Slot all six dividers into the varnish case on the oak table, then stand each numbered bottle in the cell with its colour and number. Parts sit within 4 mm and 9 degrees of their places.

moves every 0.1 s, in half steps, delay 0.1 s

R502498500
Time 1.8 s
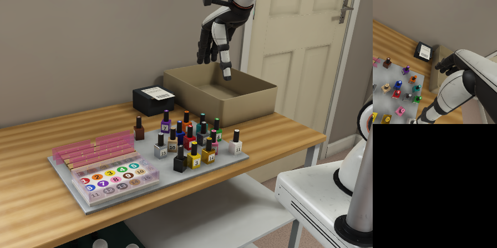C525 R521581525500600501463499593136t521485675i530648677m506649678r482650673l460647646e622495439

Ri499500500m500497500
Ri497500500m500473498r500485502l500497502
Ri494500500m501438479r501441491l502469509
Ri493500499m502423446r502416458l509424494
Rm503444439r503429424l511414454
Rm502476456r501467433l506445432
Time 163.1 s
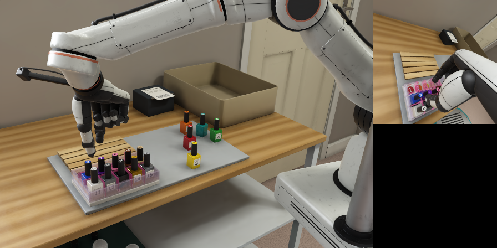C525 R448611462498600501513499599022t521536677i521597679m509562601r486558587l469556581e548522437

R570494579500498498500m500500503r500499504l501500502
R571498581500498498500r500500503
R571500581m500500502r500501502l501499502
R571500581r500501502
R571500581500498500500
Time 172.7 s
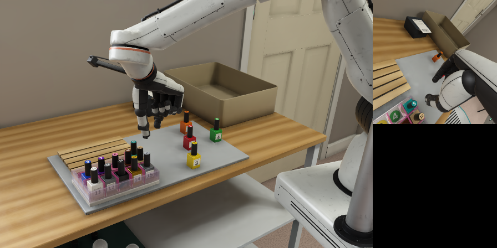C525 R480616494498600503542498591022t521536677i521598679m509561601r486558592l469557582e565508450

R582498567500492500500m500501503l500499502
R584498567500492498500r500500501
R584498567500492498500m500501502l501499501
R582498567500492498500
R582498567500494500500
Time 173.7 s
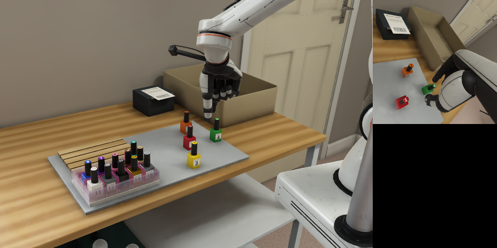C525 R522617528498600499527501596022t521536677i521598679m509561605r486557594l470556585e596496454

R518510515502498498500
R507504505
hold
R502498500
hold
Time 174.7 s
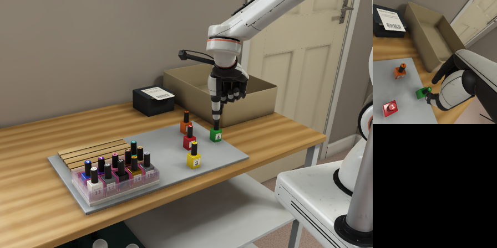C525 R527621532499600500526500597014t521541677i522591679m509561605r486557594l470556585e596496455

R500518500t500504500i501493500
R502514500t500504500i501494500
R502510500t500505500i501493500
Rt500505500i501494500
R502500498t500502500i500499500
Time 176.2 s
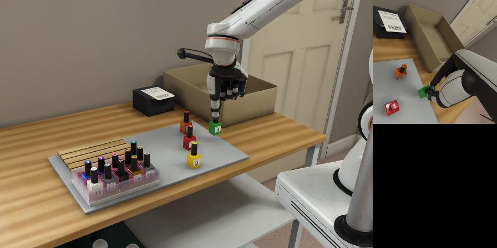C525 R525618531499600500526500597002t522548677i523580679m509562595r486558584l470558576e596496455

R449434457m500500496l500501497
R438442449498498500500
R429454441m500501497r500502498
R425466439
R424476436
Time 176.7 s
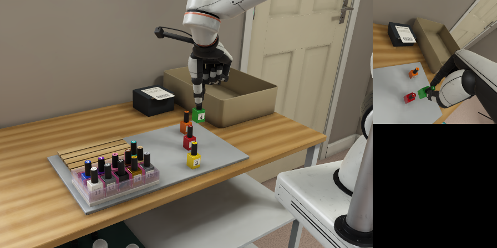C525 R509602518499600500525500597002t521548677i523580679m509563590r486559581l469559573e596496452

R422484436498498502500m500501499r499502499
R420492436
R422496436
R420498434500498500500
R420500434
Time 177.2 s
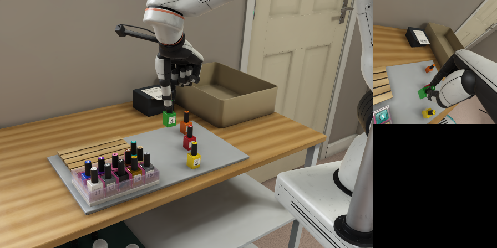C525 R488599501499600500525500597003t521548677i523580679m509564589r485561580l469559573e583499451

R420500434498498502500
R422500434
R424502436498498502500
R433516444
R445528456500498502500
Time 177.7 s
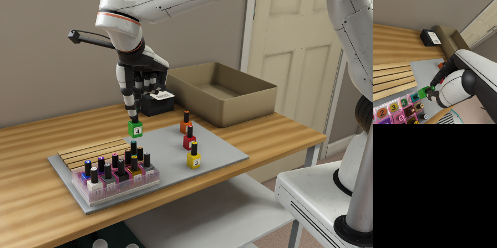C525 R466600483499600500524500597003t521548677i523580679m509564589r485561580l469559573e565508447

R468540474
R488544488
R500538498
R502526500
R502514500
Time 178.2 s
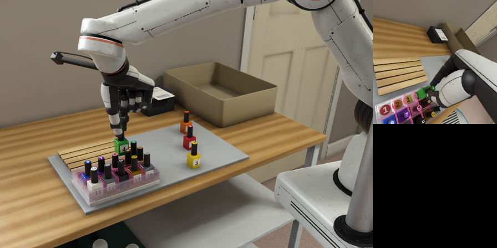C525 R459610478499600500523500597003t521548677i523580679m509564589r485561580l469559573e556514445

hold
hold
hold
R502498502502496500500
hold
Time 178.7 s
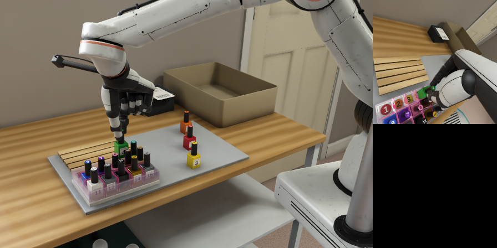C525 R459612478499600500523500597003t521548677i523580679m509564589r485561580l469559573e556515445

R502500502502498498500
R502504500
R502512500
R502518500
R502526500
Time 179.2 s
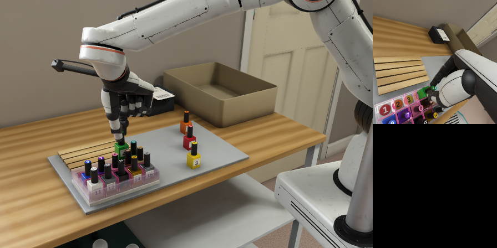C525 R459614478500600502521499598003t521548677i523580679m509564589r485561580l469559573e555515444

R502530500
R502530500
R502526500
R504520501
R502512500
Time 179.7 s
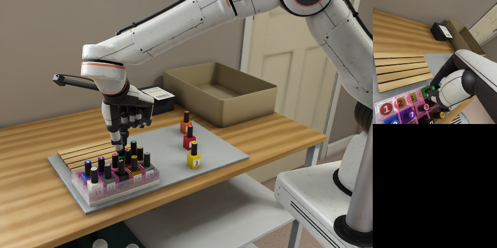C525 R459622478500600502521499598003t521548677i523580679m509564589r485561580l469559573e553517444

R502504500
R502500500
hold
hold
R502500498t500505498i501494498
R502502498t500499500i500499500
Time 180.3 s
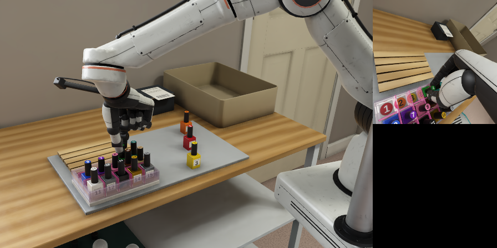C525 R459623478499600501521499598003t521548677i523580679m509564589r485561580l469559573e553518445

Ri500501500
R502500500t500499500i500502500
R502498500t500498500i500502500
R502494500t500497500i499503500
R502482500t500492500i498511499m500498506r500497504l500499502
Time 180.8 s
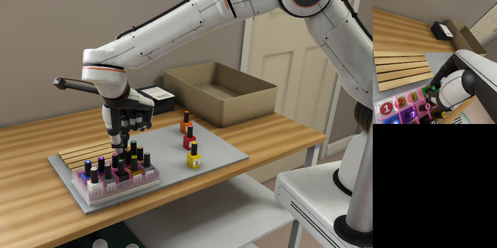C525 R459623478500600501521499598007t521545677i523582679m509564589r485561580l469559573e552518444

R502470500t501488500i499515499m500499506r501496505l501497508
R510466504t500492500m499498511r500498509l500499506
R523470506t500497500i500506500m499500506r500500506l500499503
R545480512t500501500m500501506r500500504l500500502
R562486515m500500503r500500503l501500502
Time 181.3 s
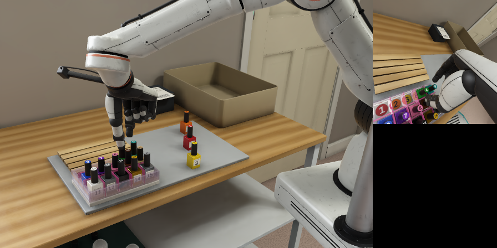C525 R463616479499600502521499598024t521535677i522598678m509562600r486558589l469557579e556514445

R582492520m500500503r500500503l501500502
R593492524498498500500m500500503r500500503l501500502
R599494525m500500503r500500503l500500502
R599498525m500500503r500499502l500500502
R596502522500502500500l500499502
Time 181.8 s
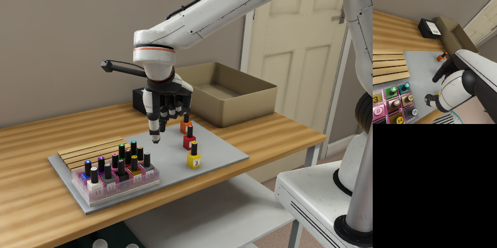C525 R486615485498600500520500598023t521536677i522598678m509562604r486558593l469557583e574503447

R591504524l501499501
R578506519500500498500l501499501
R560508514
R539510511
R521512506
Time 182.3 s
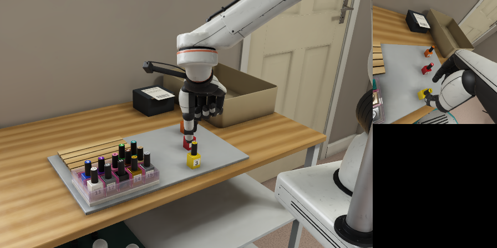C525 R506617490498600500520500598023t521536677i522598678m509562605r486557594l470556584e592497447

R508508501
R504502501
hold
hold
R502508500498500500500t500503500i500497500
R502518498t500505500i500495500
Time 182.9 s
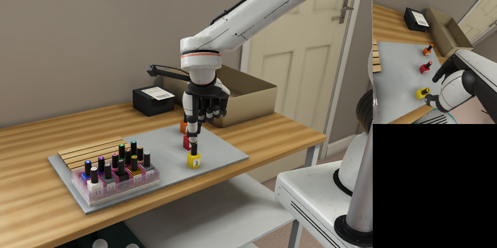C525 R508619490499600500520500598023t521536677i522598678m509562605r486557594l470556584e592496447

R502524500t500505500
R502522500t500505500i500495500
R502518500t500504500i500495500
R502514500t500504500i500495500
R502510500t500504500i500494500
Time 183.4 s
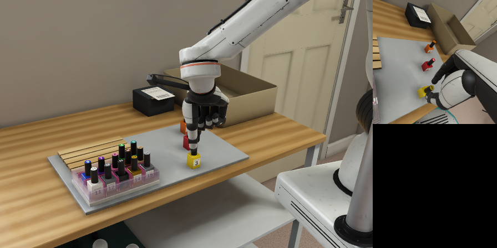C525 R508625490499600499520501598012t522543677i522590678m509562605r486557594l470556584e589497448

R502506500t499504500i500494500
Rt499504500i500494500
Rt500505500i501494500
Rt500505500i501494500
Rt500502499i500497499
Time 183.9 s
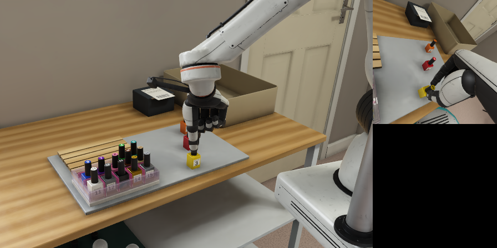C525 R508626490499600499520501598003t521548677i522583679m509562606r486557594l470556584e588498448

R500496500t501505498i501494497m500500498r500501498l500500499
R500494500t501509497i502490496m500499495r500500496l501501496
R500482500t501511497r500500496
R500468498t501510497m500500495r500500496l501501496
R492452497m500500495r500500496l501501497
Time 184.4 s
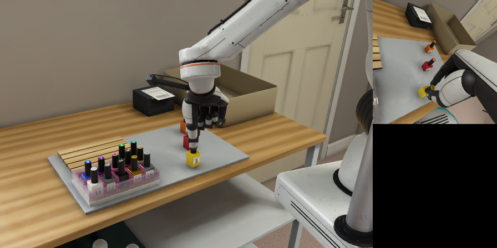C525 R508623490499600499520501598001t521549676i523582678m509561601r486557590l470556581e589497448

R481440493r500500496l501501497
R462436487500502500500i501490497m500500496r500501496l500501497
R442434482m500500496r500501496l500501497
R427442477
R417452474500502500500m500500496r500501496l500501497
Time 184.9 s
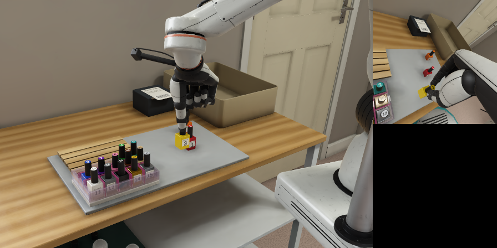C525 R498607487498600500521501598001t521549676i523582678m509562594r486558584l470558576e590497447

R412466471
R409476472m500501497r499501497l500501498
R407484472500500502500
R408490470500502502500m500502498r499502499
R410500470
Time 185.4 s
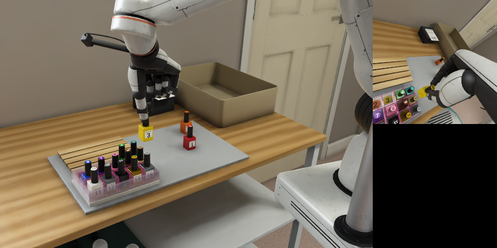C525 R473600479499600500523500597002t521549676i523582678m509563590r486559580l469559573e572504445

R413510473
R427520477
R444528482499500504500
R469534491
R489538496
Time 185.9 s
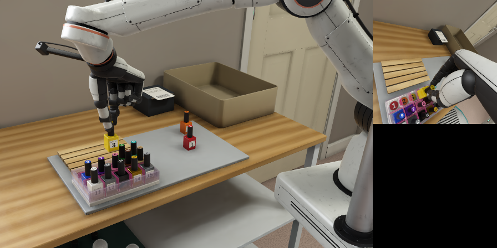C525 R453605473499600500524500597002t521549676i523581678m509564589r485560580l469559573e553517443

R500534500
R502524498500500502500
R504512501
hold
hold
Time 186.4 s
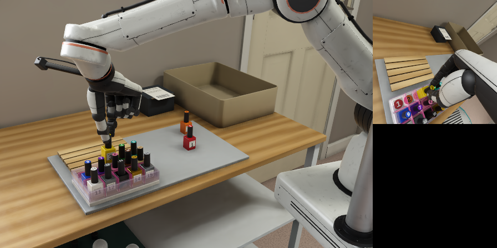C525 R452612473498600500524500597002t521549676i523581678m509564589r485560580l469559573e550520443

hold
R502490500
R500486500
R500490498504496499500
R502500498509492497500
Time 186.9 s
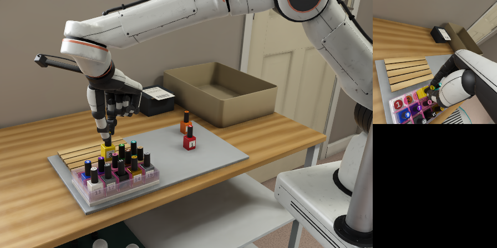C525 R452610473498600500523500597002t521549676i523581678m509564589r485560580l469559573e551519443

R504504499507494497500
R502506500
R502512500
R502520498
R502526498
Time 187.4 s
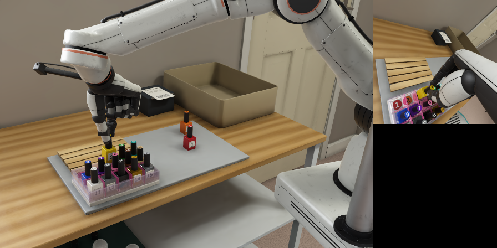C525 R452613473500600504520496598002t521549676i523581678m509564589r485560580l469559573e550520442

R502530500
R504530501
R502526500
R502520500
R502514500
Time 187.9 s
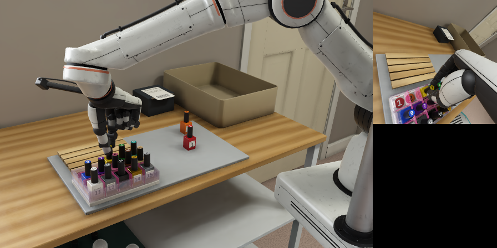C525 R452621473500600504520496598002t521549676i523581678m509564589r485560580l469559573e548522442

hold
hold
R502502500t501507498i501493498r500501499
Rt500502499i500498499
Rt500499500i500501500r500499500
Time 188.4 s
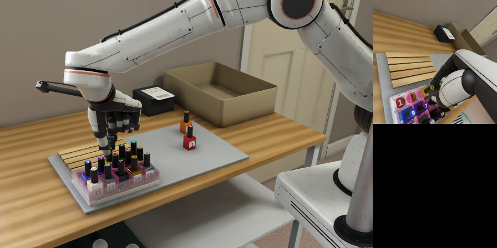C525 R452622473500600504520496598002t521549676i523582678m509564589r486560580l469559573e548523442

R504500499t500499500i500501500r500499500
Rt500498500i500502500
R502494500t500498500i500502500
R502482500t500494500i499507500m500499502r500500502l500499502
R502470502t500489500i499512500m500501505r500497504l500500504
R508470512i499511500m500498509r500498508l501497507
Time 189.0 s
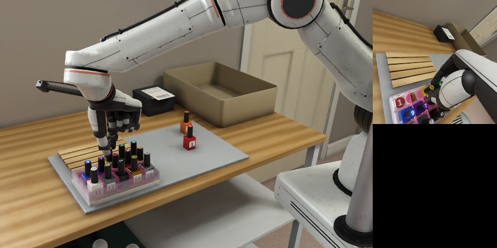C525 R452621473500600504520496598008t521546676i523586678m509564590r486559580l469559573e548522442

R518478525m500499505r500499506l501499504
R533486546m499498509r500500504l501497505
R542490560m499499507r500500503l501498504
R553494572498500500500m499500507r500500503l501498504
R557496581r500500503
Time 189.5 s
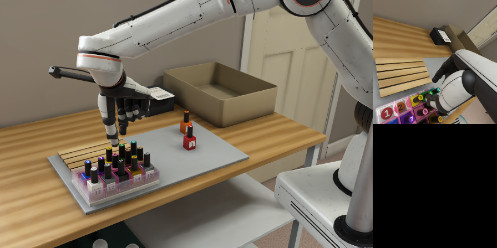C525 R458616482500600504520496598022t521536676i522597678m509561602r486557589l470556581e554516445

R562496588r500500503l500500502
R562496586500500502500m500500501r500500503
R562498586
R562498586500500500500
R561498583
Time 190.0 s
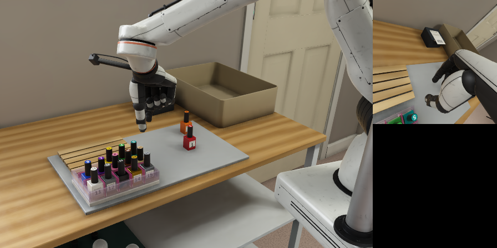C525 R474616504499600502519498598022t521536676i522597678m509562605r486557593l470555584e566508453

R559498583500500500500
R560500585
R560500585500500500500
R559500583
R556502577500500500500
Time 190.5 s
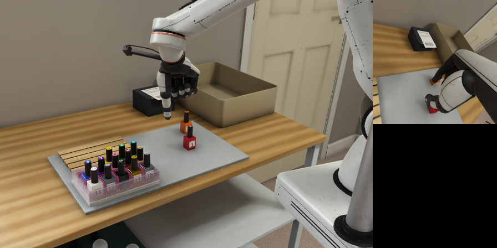C525 R491616527499600500519500598022t521536676i522597678m509562605r486557594l470555584e575504460

R548502565
R538502551
R525506535
R515508519
R507506507
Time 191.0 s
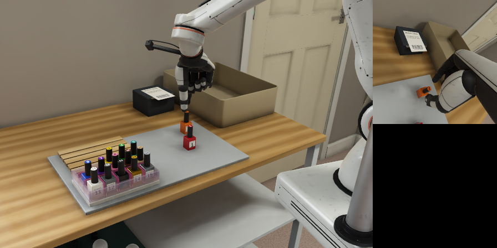C525 R502618543498600499519501598022t521536676i522597678m509562605r486557594l470555585e580503464

hold
R502498498500502500500
hold
R502498498500500500500
Rt500502501i499497500
